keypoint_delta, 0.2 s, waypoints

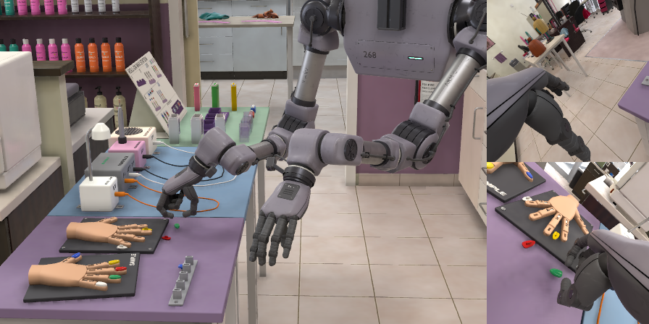R -188 714 1797, -1 100 0, -100 -1 1, 11, tips 16 28 109, 22 64 110, 5 43 75, -11 40 66, -27 37 60. L 41 600 1331, -11 99 -9, 48 14 87, 96, tips 15 12 123, 26 -105 124, 5 -106 125, -16 -106 122, -40 -102 103. Base. Camera 739, -1 30 95, 100 2 0

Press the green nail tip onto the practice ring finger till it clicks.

R500500500504500500495500500t500499500i500499499m500500500r500500500l500500500 L500500500i500500500m500500500 B500500500
